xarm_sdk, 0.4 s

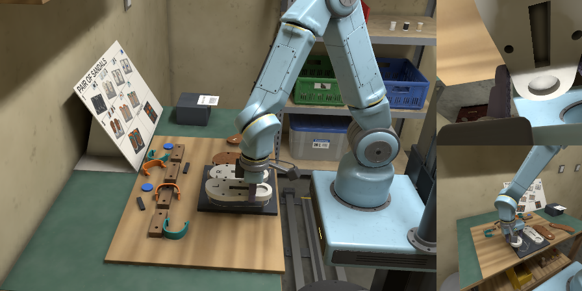R 373 177 93, 0 1 -100, -1 -100 -1, 63. Camera 412 987 718, 5 -86 -52, -100 -6 2
arm.set_servo_cartesian([373.2, 176.9, 92.6, -179.7, -0.1, -0.7])
arm.set_gripper_position(744)

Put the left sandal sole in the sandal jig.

arm.set_servo_cartesian([373.6, 134.6, 79.9, -179.8, -0.1, -1.0])
arm.set_gripper_position(583)
